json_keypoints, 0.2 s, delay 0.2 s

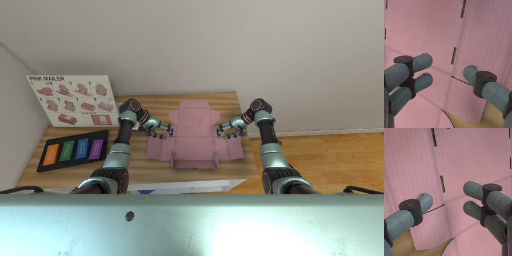R 476 -164 78, -17 59 -79, 12 81 58, 31, tips 0 -24 145, 12 24 147, -12 24 147. L 477 133 77, -16 -59 -79, -13 80 -58, 31, tips 0 25 146, 12 -24 147, -12 -24 147. Base. Head 0 60. Camera 120 0 770, 50 0 -86, 0 -100 0
{"right": {"points": [496.2, -235.3, 172.4, 473.2, -184.8, 63.0, 479.2, -143.7, 92.6], "thumb": [0.0, -24.4, 145.3], "index": [11.5, 23.7, 146.7], "middle": [-11.5, 23.7, 146.8]}, "left": {"points": [497.0, 204.7, 171.9, 473.8, 154.0, 62.6, 480.7, 112.8, 92.2], "thumb": [0.0, 24.6, 145.6], "index": [11.5, -23.9, 146.6], "middle": [-11.5, -23.6, 146.7]}, "base": [0.0, 0.0, 0.000], "head": [0.001, 1.042]}

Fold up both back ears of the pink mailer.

{"right": {"points": [524.5, -265.6, 143.5, 522.1, -209.1, 34.6, 523.0, -169.6, 67.1], "thumb": [0.0, -24.1, 145.3], "index": [11.5, 23.8, 146.6], "middle": [-11.5, 23.9, 146.8]}, "left": {"points": [517.2, 230.3, 145.0, 522.2, 177.4, 34.4, 529.1, 137.2, 66.0], "thumb": [0.0, 24.9, 145.7], "index": [11.5, -24.0, 146.5], "middle": [-11.5, -23.7, 146.6]}, "base": [-0.1, 0.1, 0.000]}
